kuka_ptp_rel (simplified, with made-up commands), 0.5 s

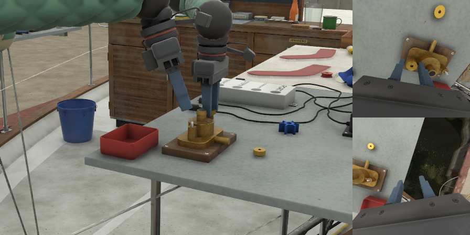R joints 70 52 -77 113 -121 80 37, 775 -212 163, 37 0 -93, 38 -91 15, 42. L joints 72 29 -85 98 -106 89 -116, 758 42 80, 0 0 -100, -8 -100 0, 36. Torso joints 771. Camera 1071 -1118 424, -31 90 -29, 94 33 2

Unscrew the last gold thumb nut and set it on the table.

L: PTP_REL {A1 -0.04, A2 0.01, A3 -0.02, A4 -0.06, A5 -0.05, A6 -0.06, A7 -0.21}
L: GRIP(19.2)
